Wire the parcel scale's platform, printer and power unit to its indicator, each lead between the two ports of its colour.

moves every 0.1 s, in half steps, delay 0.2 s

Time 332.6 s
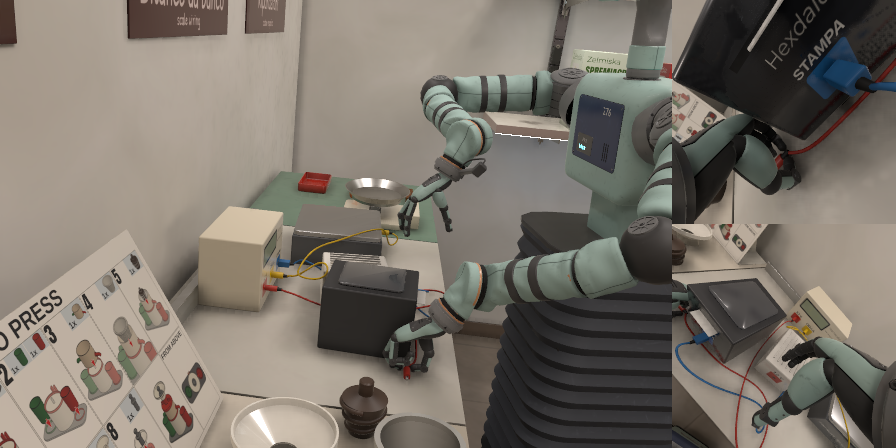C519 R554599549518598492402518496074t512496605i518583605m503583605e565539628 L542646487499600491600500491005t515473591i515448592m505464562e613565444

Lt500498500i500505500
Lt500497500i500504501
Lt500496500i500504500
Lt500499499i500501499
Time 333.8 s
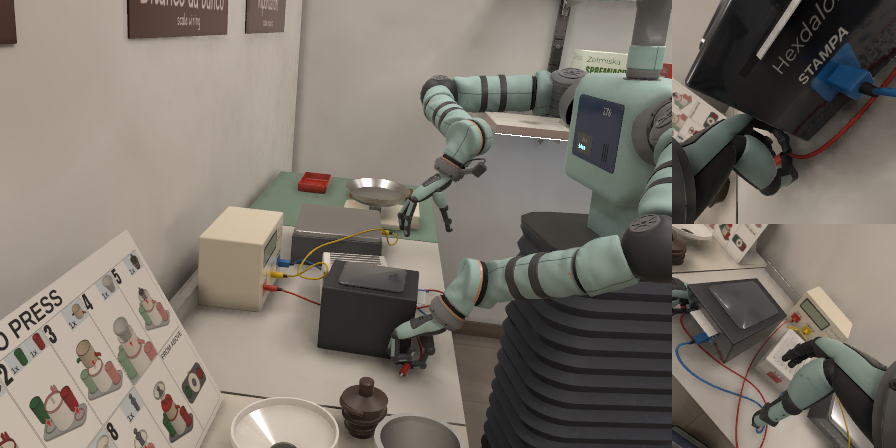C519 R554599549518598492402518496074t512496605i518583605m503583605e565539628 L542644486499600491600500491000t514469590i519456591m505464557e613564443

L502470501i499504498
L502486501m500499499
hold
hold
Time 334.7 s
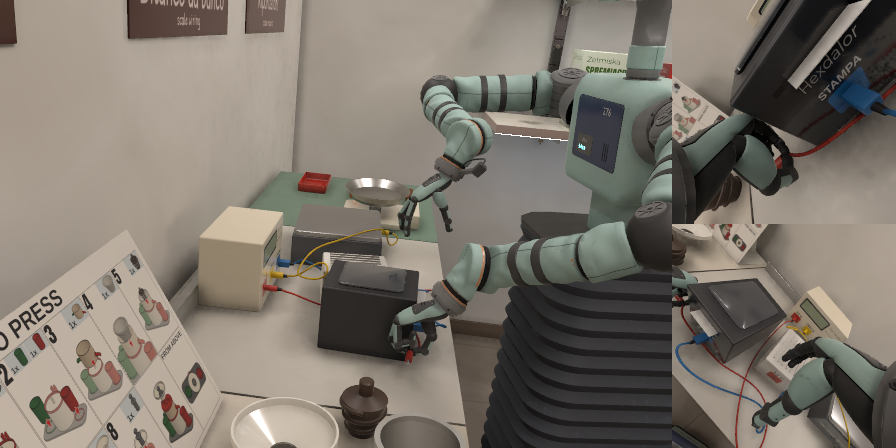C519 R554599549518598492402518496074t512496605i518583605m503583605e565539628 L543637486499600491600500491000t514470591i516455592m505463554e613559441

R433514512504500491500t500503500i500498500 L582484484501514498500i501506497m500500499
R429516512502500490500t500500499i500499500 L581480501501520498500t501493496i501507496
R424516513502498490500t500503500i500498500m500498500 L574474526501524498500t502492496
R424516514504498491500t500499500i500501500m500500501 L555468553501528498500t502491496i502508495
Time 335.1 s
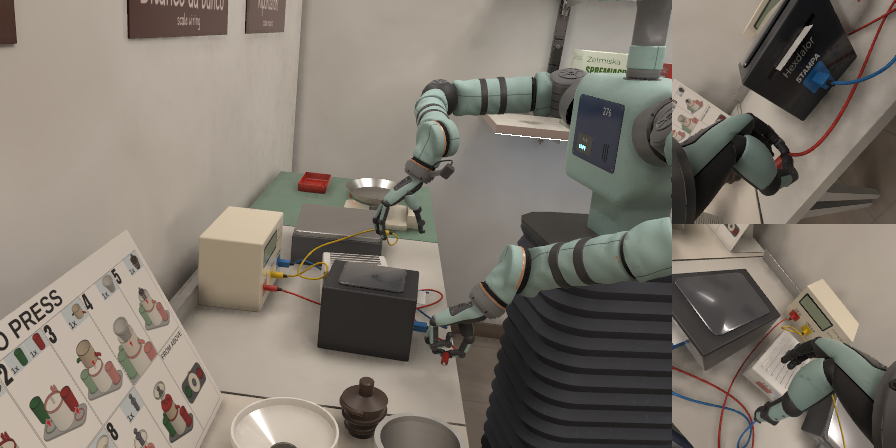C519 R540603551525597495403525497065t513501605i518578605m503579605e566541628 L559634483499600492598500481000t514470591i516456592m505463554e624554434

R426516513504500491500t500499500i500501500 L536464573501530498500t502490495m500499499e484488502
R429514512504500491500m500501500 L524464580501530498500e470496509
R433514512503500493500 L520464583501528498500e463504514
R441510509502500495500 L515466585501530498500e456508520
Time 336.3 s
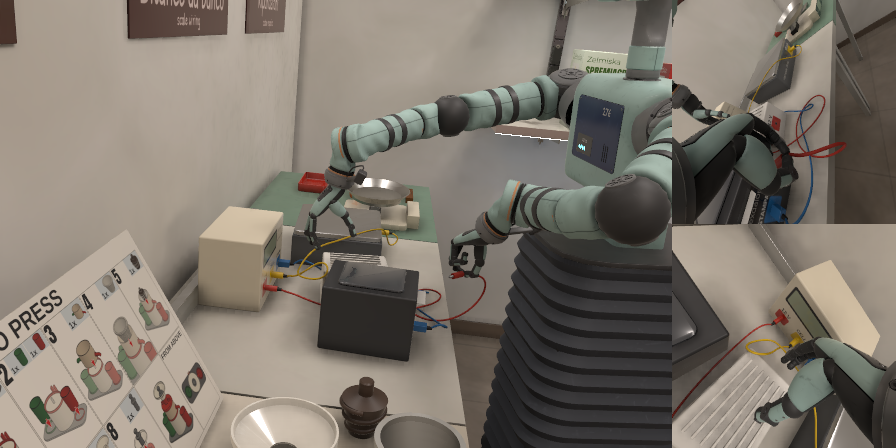C519 R507611556541591501409541497066t513500605i518579606m503579605e568547602 L571616533495600495562499421000t514470591i516455592m505462553e603552445

R504496502 L459474567503534499500t502493497i501506496
L454472565501534498500i501507496m500500499
L450474563500534500500t502492496i502508495
L454476559502532501500t502491495
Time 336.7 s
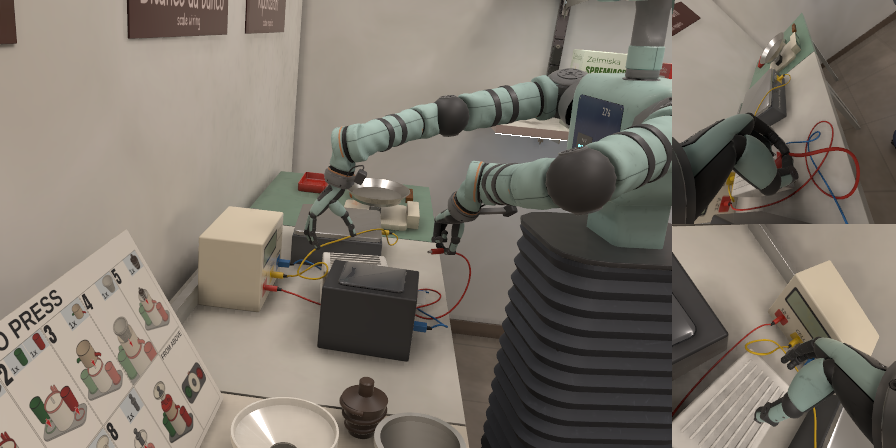C519 R507611556541591501409541497066t513500605i518579606m503579605e568547602 L562610549496600497538499408000t514470591i516456592m505463553e589546458

L463478549502528501500t502490495i502509495
L472480538502522501500
L481486529502516501500
L491492516500508500500
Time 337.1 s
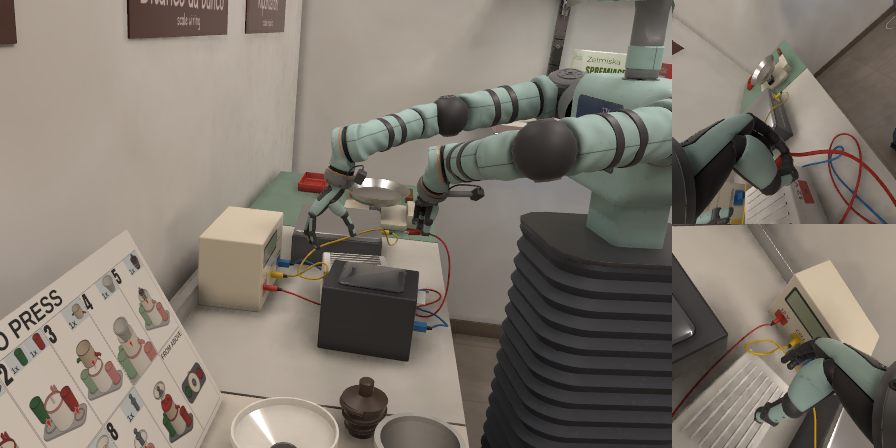C519 R507611556541591501409541497066t513500605i518579606m503579605e568547603 L553606560496600498518499402000t514469590i516456592m505463553e580539471

L498496505500502500500
Lt501493497i501506496m500499500
Lt501495498i501504498
Lm500500501
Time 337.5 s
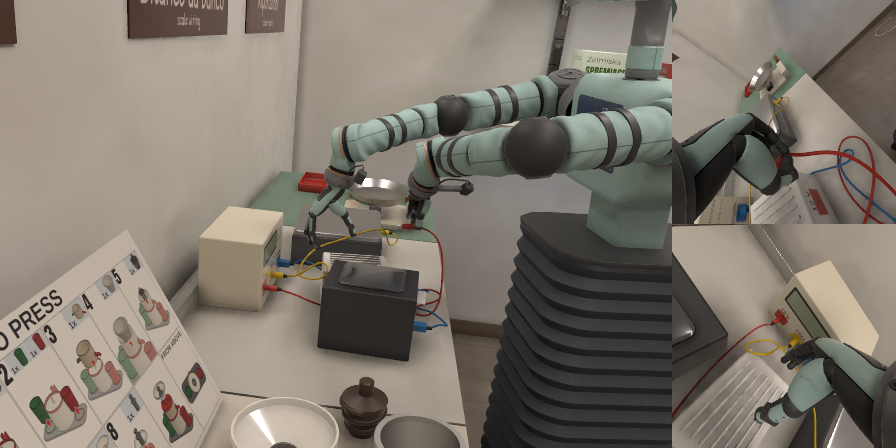C519 R507611556541591501409541497066t513500605i518579606m503579605e568547603 L550605564496600499510500401000t514469591i516456592m505463553e578540476

hold
L502496501i501505497
hold
hold
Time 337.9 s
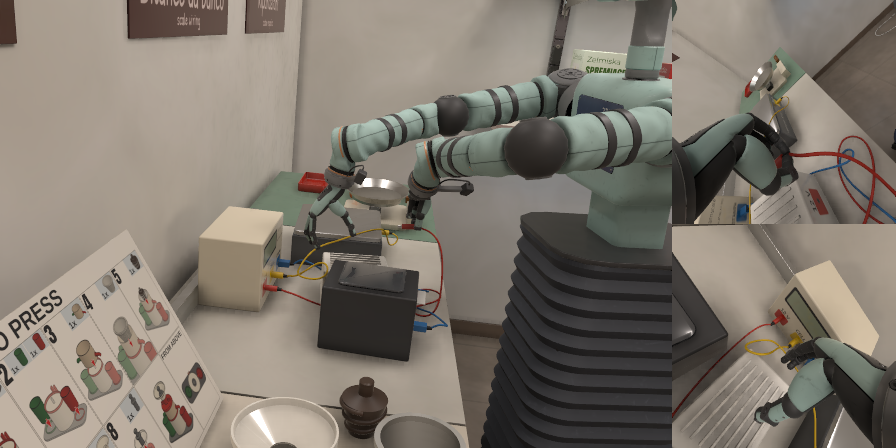C519 R507611556541591501409541497066t513500605i518579606m503579605e568547603 L550605564496600499510500401000t514470591i516455592m505463553e578540476

hold
R505496502
R505494502 L503500499
R505494502
hold
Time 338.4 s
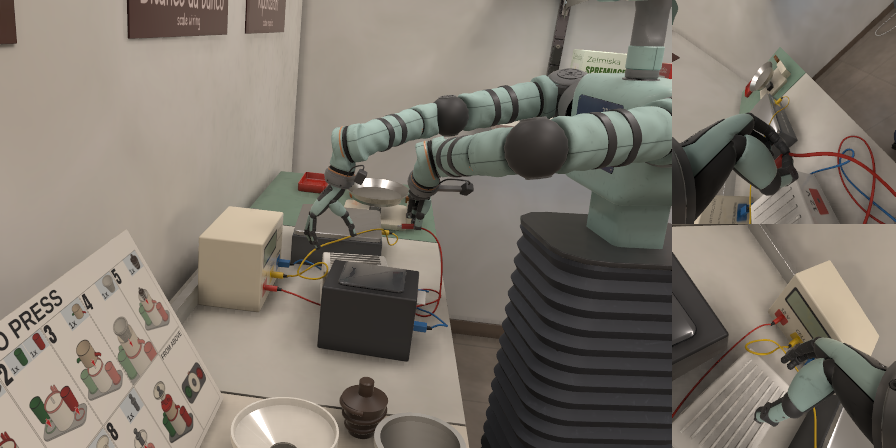C519 R507611556541591501409541497066t513500605i518579606m503579605e568547603 L550605563496600499510500401000t514470591i516455592m505463553e578540476

L504496502
hold
L503510499
L502532495
L503550493501500498500
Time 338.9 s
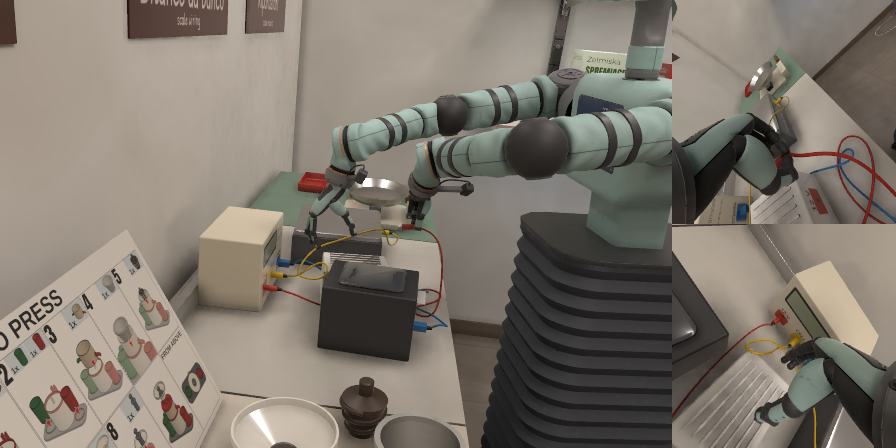C519 R507610556541591501409541497066t513500605i518579606m503579605e568547603 L550605563496600499510500401000t514470591i516455592m505463553e578540475

L503562488
L501568487501500498500
L503568488499500497500
L502564490
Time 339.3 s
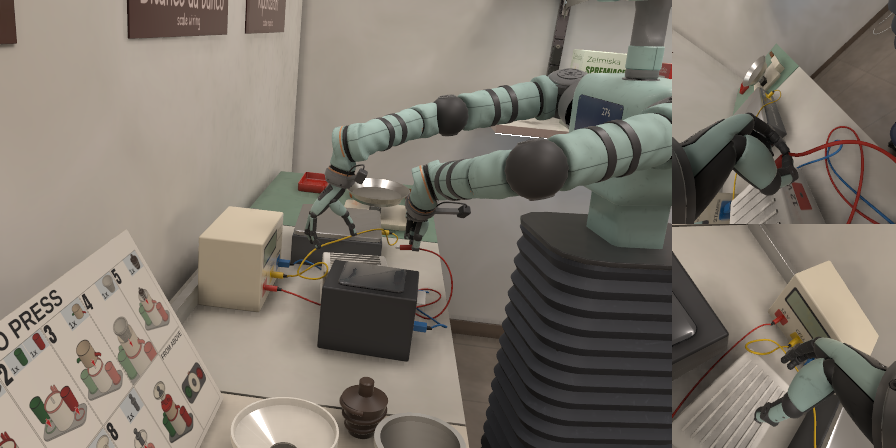C519 R507610556541591501409541497066t513500605i518579606m503579605e568547603 L550618561497600500510500401000t514470591i516455592m505463553e579547475

L500556491t501494497
L498546495i501506496
L496536494t501493497
L497522497m500500499
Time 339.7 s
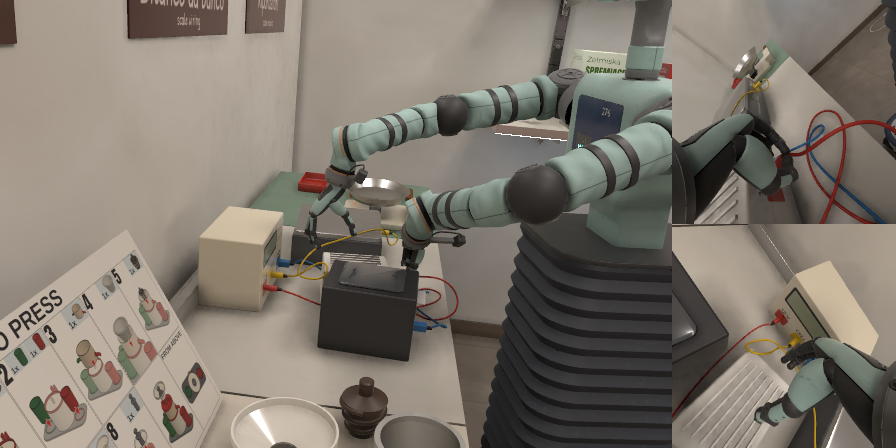C519 R507610556541591501409541497066t513500605i518579606m503579605e568547603 L550632559498600499510500401000t514470591i516455592m505463553e582558477

hold
L502498501
hold
Lt501495498i500505497
Lm500500501
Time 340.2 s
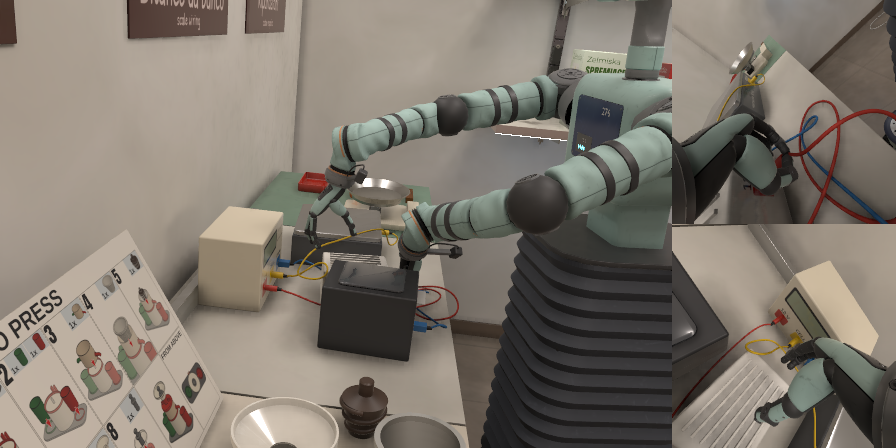C519 R507610556541591501409541497066t513500605i518579606m503579605e568547603 L549637558498600499510500401000t514470591i516455592m505463553e583562478

hold
hold
L503498499499496508500m500500501
L503498499500494515500e498490495
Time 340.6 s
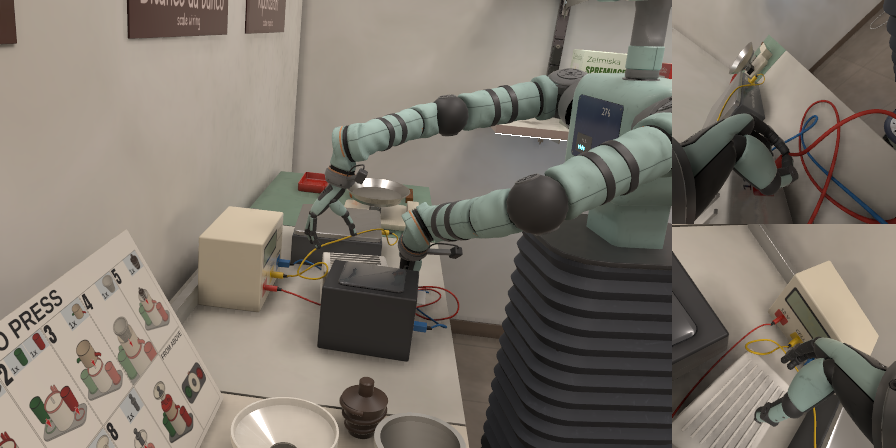C519 R507610556541591501409541497066t513500605i518579606m503579605e568547603 L549637558498600499510500401000t514470591i516455592m505463553e583562478

L504498502499494517500
L505498502500494515500
L504498502501494513500
L502496501501496513500e507510494
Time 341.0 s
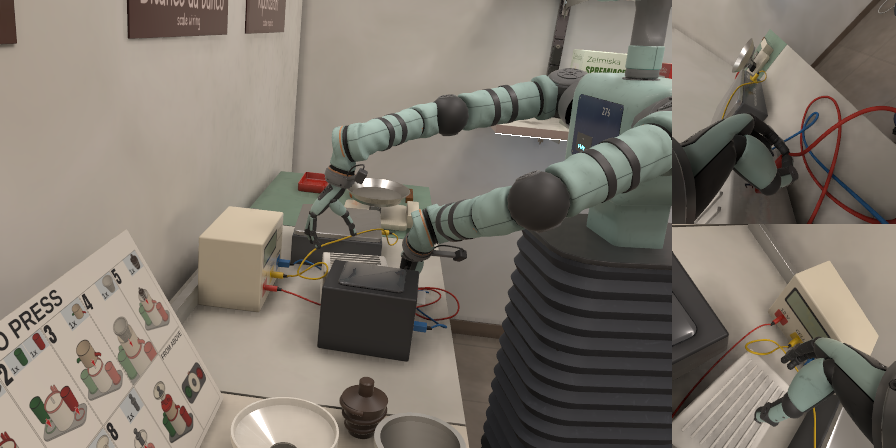C519 R507610556541591501409541497066t513500605i518579606m503579605e568547603 L549637558491600499513500401000t514470591i516455592m505463554e583560477

L502496501
hold
hold
R504512502493504501500
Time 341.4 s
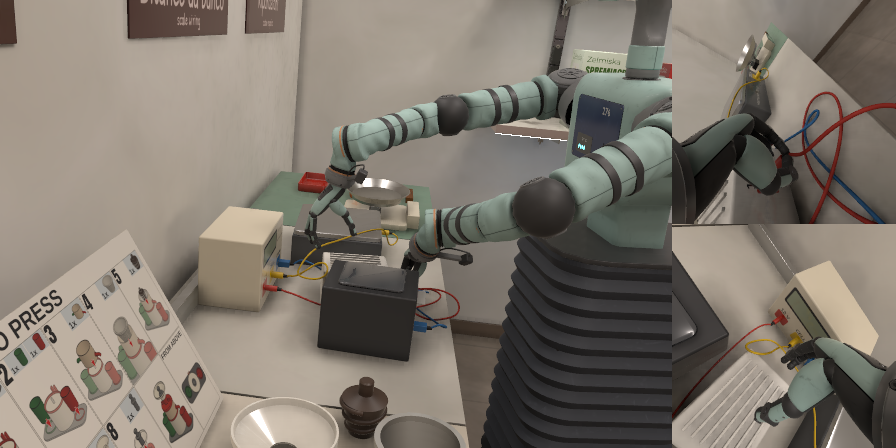C519 R507610556541591501409541497066t513500605i518579606m503579605e568547603 L549637558481598499517502401000t514470591i516455592m505463554e585562475

R503526503487506501500
R502528505483506499500
R502530505483508499500
R502530505482508501500
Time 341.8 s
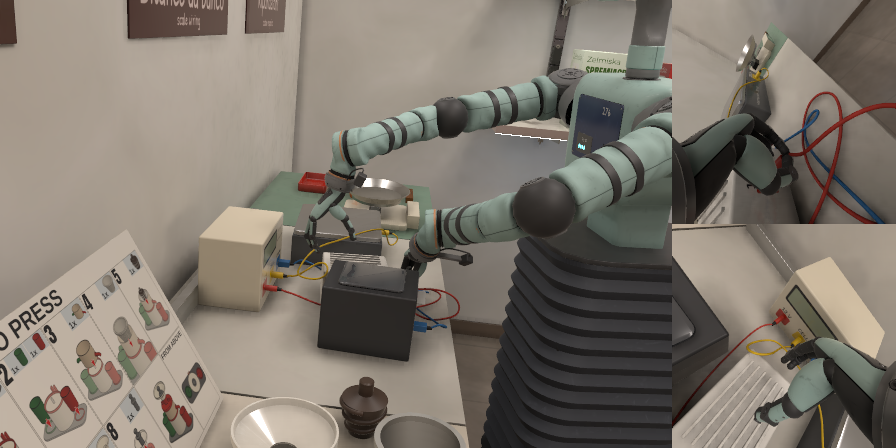C519 R507614556541591496409541497066t513500605i518579606m503579605e568549605 L549637558481598499517502401000t514470591i516455592m505463554e585562475

R503528503484508502500
R507524503487506501500
R511518505489506500500
R516508503492504499500
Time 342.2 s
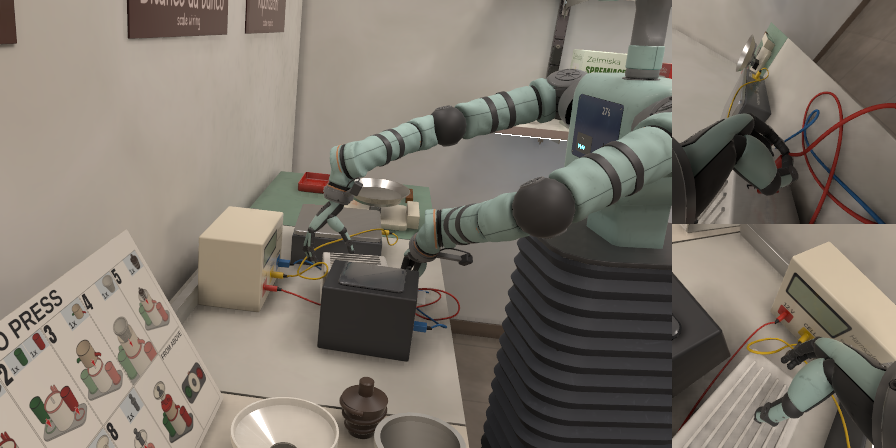C519 R507621556540590482409541497066t513500605i518579606m503579605e569554609 L549637558481598499517502401000t514470591i516455592m505463554e585562475

R519502502
R513498501499500502500
R506496501
Rm500498500
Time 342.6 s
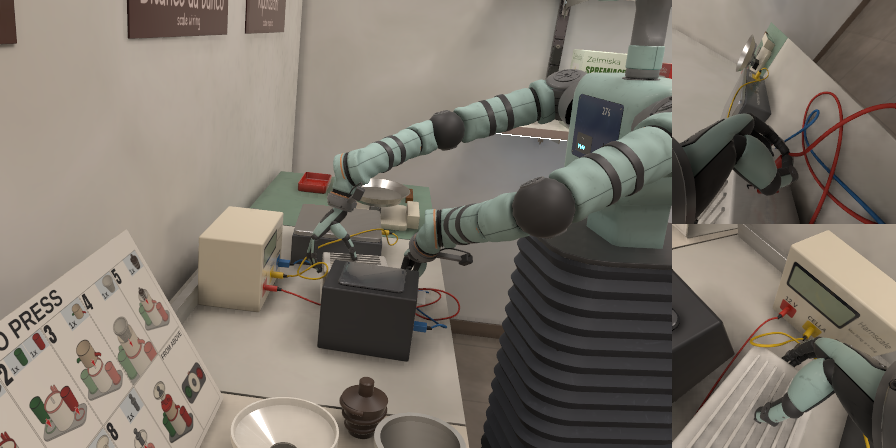C519 R510624556540588475409541498067t513500605i518579605m503580605e569557614 L549637558481598499517502401000t514470591i516455592m505463554e585562475

Ri500499500
Rm500497500
L501498503
L497498501
Ri500499500m500497501 L496498500
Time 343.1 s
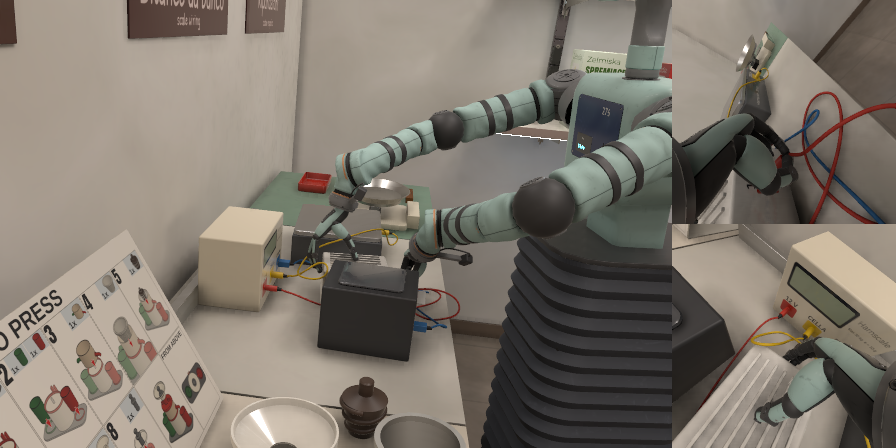C519 R510624556540588475408540497067t513500605i518579605m504580605e569557615 L548637558481598499517502401000t514470591i516455592m505463554e585562475

L496498500
Rm500496501 L496496500
L496496500
Ri500498500m500496500 L497496501
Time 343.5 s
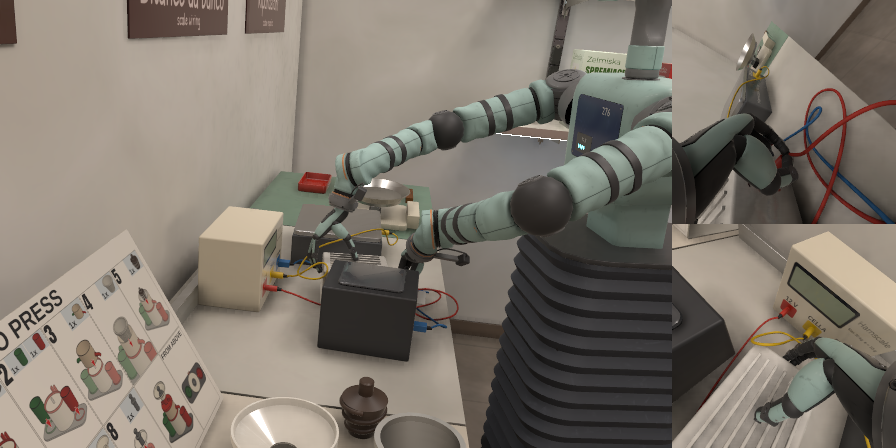C519 R510624556540588475409540497067t513500605i518579605m504580605e569557615 L547637558481598499517502401000t514470591i516455592m505463554e584562476

hold
Lt501494497i501506497
Rm500495500 Lt501493497m500500499
Lt501491496i502508495
R506496501 L498496499t501489495i502510494
R508496501 L496498500t502488494i503511493
